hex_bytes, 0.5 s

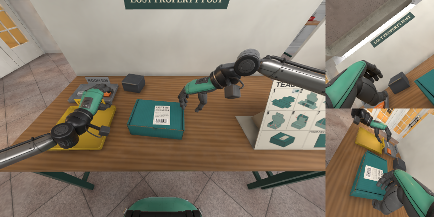R 108 322 304, 1 100 0, -91 1 42, 35, tips 15 22 124, 22 72 125, 4 71 125, -13 72 122, -28 73 109. L -233 334 375, 11 63 77, -9 77 -63, 35, tips 15 -22 124, 21 -72 126, 4 -72 125, -13 -72 122, -27 -74 110. Base. Head 0 39. Camera 1279, 0 73 68, 100 0 0

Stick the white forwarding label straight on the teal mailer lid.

7475C77B2800800800A33800800800800800800800800800800800800800800800800800800800800800A10800800800800800800800800800800800800800800800800800800800800
